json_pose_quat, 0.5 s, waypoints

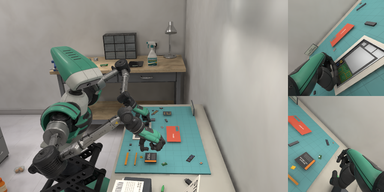R 541 -359 136, 0 0 -100, 98 18 0, 16, tips 17 25 106, 17 69 107, 6 43 74, -10 40 66, -22 39 60. L 474 65 15, 6 9 -99, -100 3 -6, 0, tips 18 -40 106, 20 -51 108, 7 -43 69, -10 -41 61, -21 -40 55. Base. Camera 583 -1165 752, -8 91 -40, 100 6 -4
{"right": {"position": [0.541, -0.359, 0.136], "rotation": [0.003, -0.638, -0.770, 0.000], "gripper": 0.016, "thumb": [0.017, 0.025, 0.106], "index": [0.017, 0.069, 0.107], "middle": [0.006, 0.043, 0.074], "ring": [-0.010, 0.040, 0.066], "little": [-0.022, 0.039, 0.060]}, "left": {"position": [0.474, 0.065, 0.015], "rotation": [0.054, -0.695, 0.717, 0.012], "gripper": 0.000, "thumb": [0.018, -0.040, 0.106], "index": [0.020, -0.051, 0.108], "middle": [0.007, -0.043, 0.069], "ring": [-0.010, -0.041, 0.061], "little": [-0.021, -0.040, 0.055]}, "base": [0.000, 0.000, 0.000]}

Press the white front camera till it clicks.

{"right": {"position": [0.541, -0.358, 0.136], "middle": [0.006, 0.044, 0.075], "ring": [-0.009, 0.040, 0.066], "little": [-0.021, 0.039, 0.060]}, "left": {"position": [0.475, 0.067, 0.009], "rotation": [0.065, -0.693, 0.717, -0.016], "gripper": 0.001, "thumb": [0.018, -0.041, 0.105], "index": [0.020, -0.049, 0.107], "little": [-0.021, -0.041, 0.055]}}
